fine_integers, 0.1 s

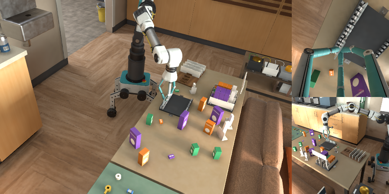R 252 -872 867, -1 -1 -100, 94 -35 -1, 0, tips 0 -8 199, 4 3 199, -4 4 199. Base. Camera 144 -2013 1781, -1 78 -63, 99 8 8
25224,-87180,86736,25775,17939,-175,15,0,-845,19881,410,347,19888,-431,358,19875,0,0,0

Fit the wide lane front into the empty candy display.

25232,-87113,86063,25758,17828,-346,835,0,523,19376,-1119,-638,19138,1202,-664,19113,-2,-8,-1
